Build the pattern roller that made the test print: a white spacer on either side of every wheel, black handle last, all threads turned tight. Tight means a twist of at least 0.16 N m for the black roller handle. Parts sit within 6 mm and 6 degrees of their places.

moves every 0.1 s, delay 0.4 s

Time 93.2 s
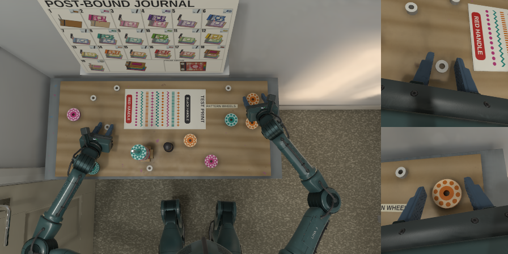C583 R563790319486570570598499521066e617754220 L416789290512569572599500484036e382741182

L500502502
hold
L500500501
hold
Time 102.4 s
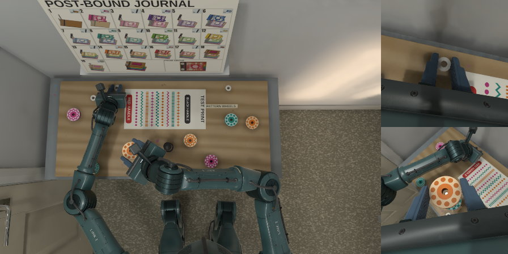C583 R453722260440571537550498586052e555717236 L423793332499569573600500501021e409749219

R500530500 L503464492500502500500
R500538500 L506453481500504500500e479479486
R500536500 L511452466500507500500
R500529499 L515457454499510500500
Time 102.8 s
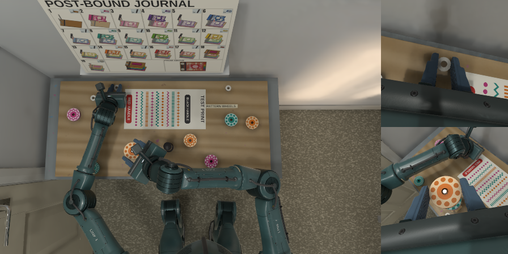C583 R453729260439571537551498586052e556721237 L423790332499569573600500501021e408748219

R500518500 L517459449499511500500
R500509500500500500515 L517460448499512499500
L518460447500512499500
R500499500 L518460446500512500500
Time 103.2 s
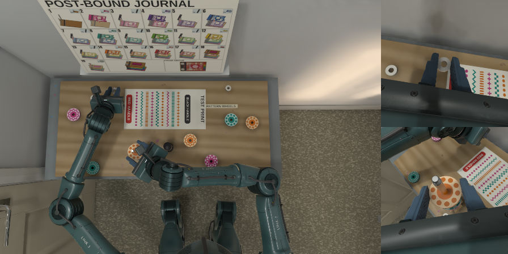C583 R453744259439570537550499586052e559729238 L429768316507569572599500490021e397740210

R502498499 L518460447499512500500
R505498497 L518460447499512500500
R510498494 L518460447499512500500
R517498491500500500470 L517460447500512500500
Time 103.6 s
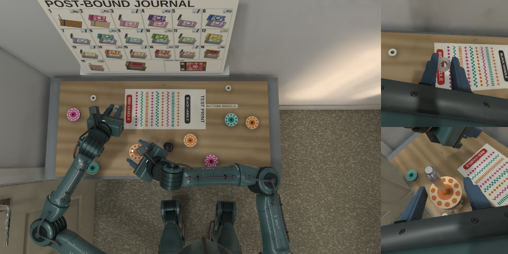C583 R453745260439570537550499586067e559730238 L436754297518568571597500476021e388735196

R530499490500502500500 L518460447500512500500e493488480
R541501493500503500500 L518461448499511500500e495487484
R546508510500506500500 L517465456499510500500
R547517530500509500500 L515470467499509499500
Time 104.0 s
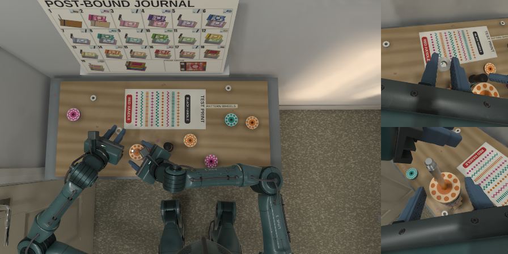C583 R459744257439570537551499586060e563730239 L444734272530568566591500458021e383731186

R546522542500511500500 L514478486499506499500
R546523545500512500500 L513486501
R546523546500512499500 L508493505500501500500
R546522547500512500500
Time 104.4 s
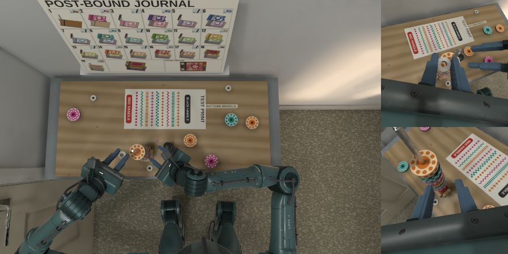C583 R476747262442570542558499582037e579734239 L450722257538569562585500447021e382726182

R546522546500512500500
R546523546500512500500
R546522546500511500500
R546523546500512500500
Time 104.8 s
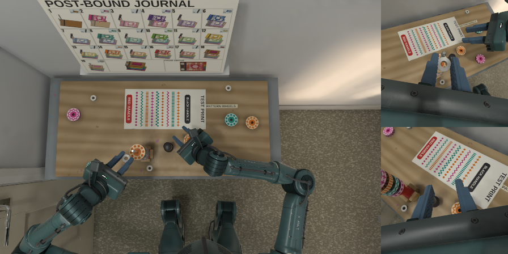C583 R497758284451570552572499569037e593740236 L454718257540569561584500445021e384724187

R546522546500512500500
R546523545500512499500
R546522545500512500500
R544524544500511500500
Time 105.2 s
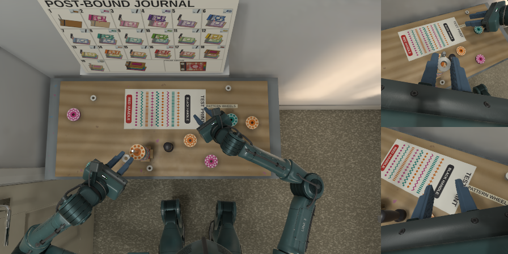C583 R513766302459570559582499558037e600745232 L454718257540569561584500445021e384724186

R535530538501509500500
R523536531501507500500
R510533519
R501523510
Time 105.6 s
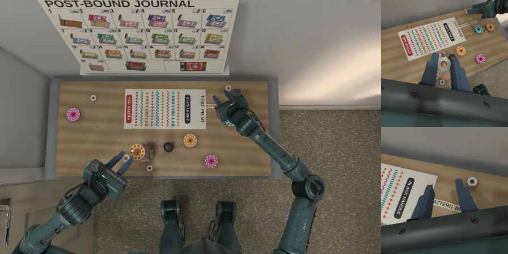C583 R532777321470571564590499543037e601748232 L454718257540569561584500445021e384724186

R498512503
R498504501
hold
hold
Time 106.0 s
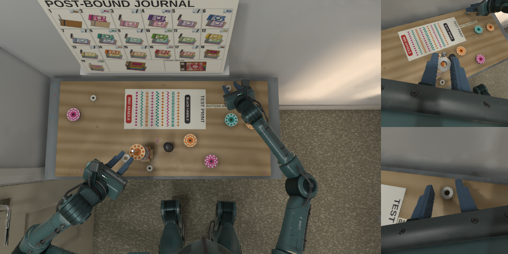C583 R538790331474570566593499538037e596752232 L454718257540569561584500445021e384724186

hold
hold
R499499499
hold
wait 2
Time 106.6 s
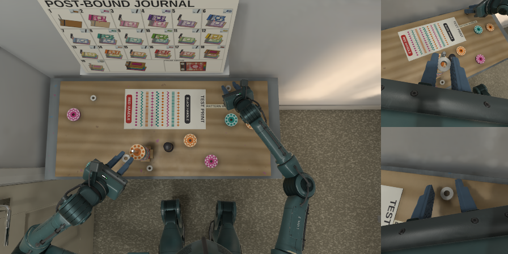C583 R537791331474570566593499538037e596753232 L454718257540569561584500445021e384724186

L505500508
L510500515
L510501515
L507503510
L503505505
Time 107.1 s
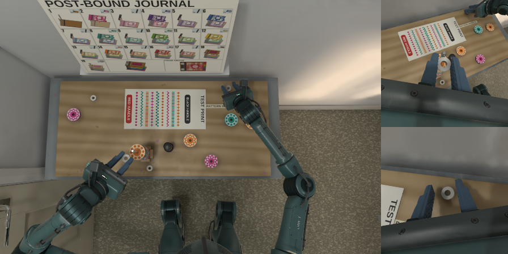C583 R537790330474570566593499538037e596753232 L454718257540569561584500445021e384724188

L501507502
L500509500
L500512500
L500515500
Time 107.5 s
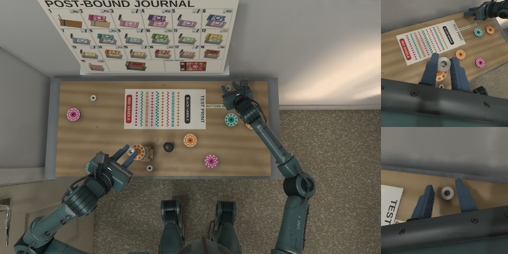C583 R537790330474570566593499538037e596753232 L457719263540569561584499445021e386724192

L499519500
L500526500
L500532500
L500531500
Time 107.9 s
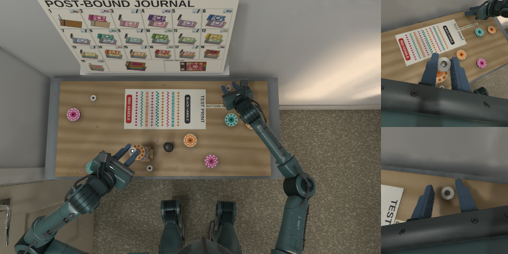C583 R537790330474570566593499538037e596753232 L457723263540569561584500445021e385726190

L500525499
L500516499
L500508500500500500515
L500501500
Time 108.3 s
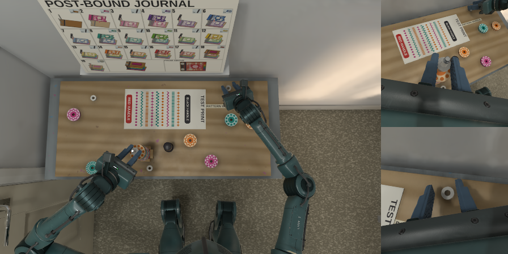C583 R537790330474570566593499538037e596753232 L457735263540569561584500445021e383730186

hold
L499498499
L497498496
L493498491
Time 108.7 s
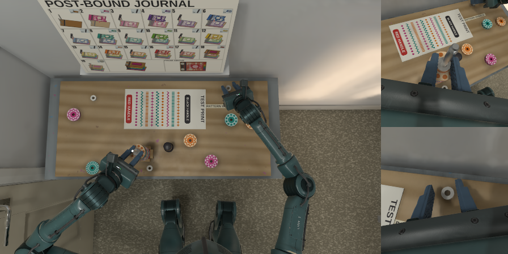C583 R537790330474570566593499538037e596753232 L457740263540569561584500445031e383731184

L489498486500499500530
L480499480500498500500
L471502480500495500500
L462510496500489500500
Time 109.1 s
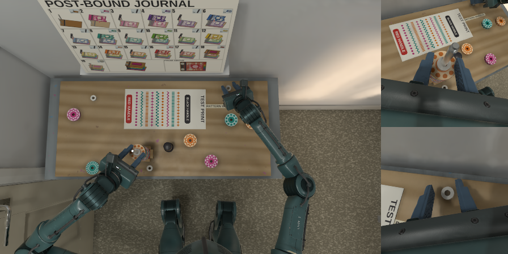C583 R537791331474570566593499538037e596753232 L457740262540569561584500445036e382731182

L457519516500484500500
L454526531499480500500
L452528537500477500500
L451528539500476500500
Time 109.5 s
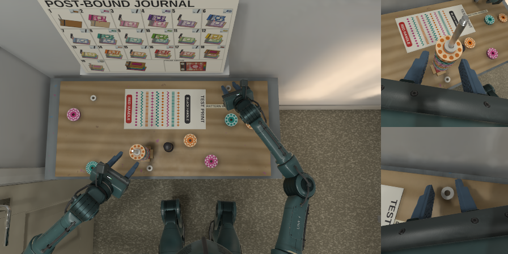C583 R537790330474570566593499538037e596753232 L447740254536568563587500450062e379731167

L451529539500476500500
L451529538500476500500
L451529538500476501500e503506523
L451529538500476501500e505506526
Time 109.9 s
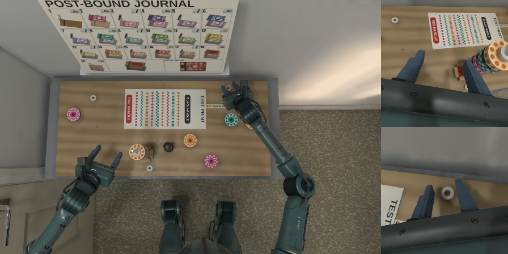C583 R537790330474570566593499538037e596753232 L427751267516569571598499478066e379732167

L451528538501476500500e508508531
L451529537501476500500e510510533
L453530536500477501500
L462535531500482501500
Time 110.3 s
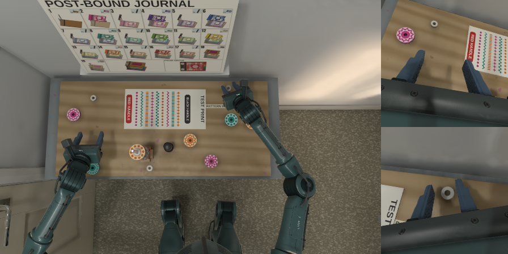C583 R537790331474570566593499538037e596752232 L406763282492569572599500512066e380735176

L473540525500487500500
L484535516
L494524509501498500500
L499511503
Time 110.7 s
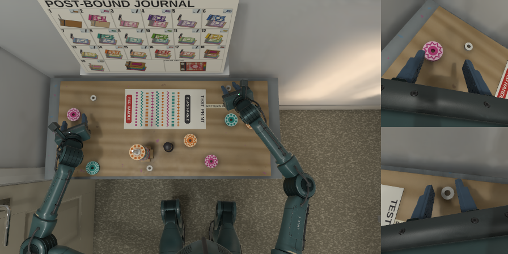C583 R537790330474570566593499538037e596752232 L385776297469569565590500544066e385739190

hold
L501500501
hold
hold
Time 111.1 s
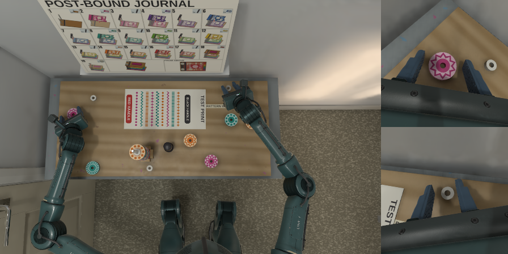C583 R537790330474570566593499538037e596752232 L379789302463569562586500551066e388743194

L500505500
L500510500
L500511500
L500509501500500500460
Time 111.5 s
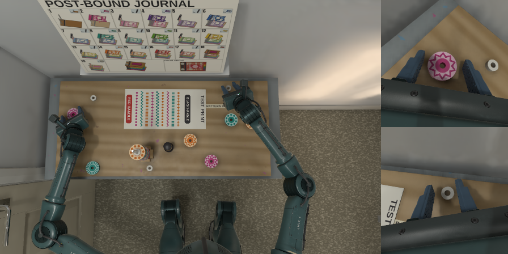C583 R537790330474570566593499538037e596752232 L379789303464569563586499551066e388743195

L500505501500500500460
L499502502500500500460
hold
hold
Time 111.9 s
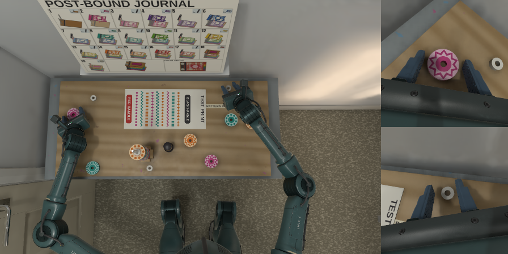C583 R537790330474570566593499538037e596752232 L379793303464569562586499551066e388745195

L500500500500500500460
L500499500500500500460
L500493500500500500490
L501483499500500500490
